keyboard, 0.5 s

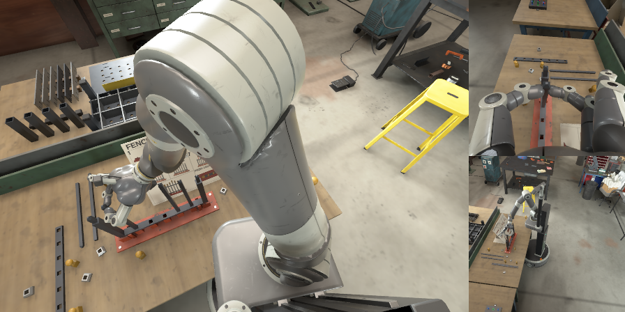R -374 607 198, -74 60 -31, -40 -2 91, 5, tips 0 -17 157, 30 105 172, 0 12 160, -30 94 176. Base. Head -10 58. Camera 888, 0 85 53, 100 0 0

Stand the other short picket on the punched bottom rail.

> f12 x5
